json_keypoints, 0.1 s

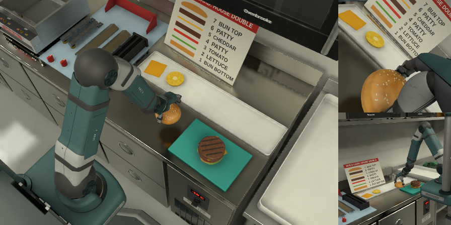R 507 27 102, 1 0 -100, 100 2 1, 92, tips 16 -8 124, 21 99 125, 4 99 125. Base. Camera -46 -446 1207, 42 35 -84, 61 -79 -3
{"arm": {"points": [505.7, 26.5, 221.7, 451.2, 25.4, 100.9, 563.6, 28.0, 102.5], "thumb": [15.6, -8.3, 124.2], "index": [21.5, 99.2, 125.3], "middle": [4.1, 98.9, 125.3]}, "base": [0.0, 0.0, 0.000]}

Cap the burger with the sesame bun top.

{"arm": {"points": [503.8, -16.9, 233.2, 450.3, -13.1, 112.5, 560.2, -21.3, 113.8], "thumb": [15.6, -6.9, 124.9], "index": [21.4, 98.7, 125.6], "middle": [4.1, 98.0, 125.3]}}
